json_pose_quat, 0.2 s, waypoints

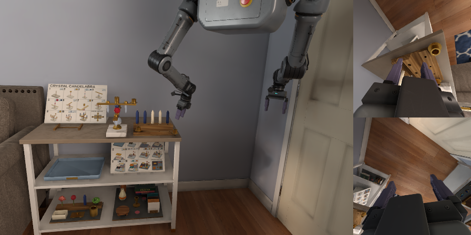R 533 -34 948, 0 0 -100, 0 -100 0, 94. L 239 479 859, 3 33 -95, -98 -18 -9, 51. Base. Camera -938 -452 1225, 75 61 -24, 64 -77 5
{"right": {"position": [0.533, -0.034, 0.948], "rotation": [0.000, -1.000, 0.000, 0.000], "gripper": 0.094}, "left": {"position": [0.239, 0.479, 0.859], "rotation": [0.137, -0.763, 0.625, 0.094], "gripper": 0.051}, "base": [0.000, 0.000, 0.000]}

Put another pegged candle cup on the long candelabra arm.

{"right": {"position": [0.533, -0.033, 0.948]}, "left": {"position": [0.199, 0.460, 0.838], "rotation": [0.117, -0.740, 0.654, 0.109]}}
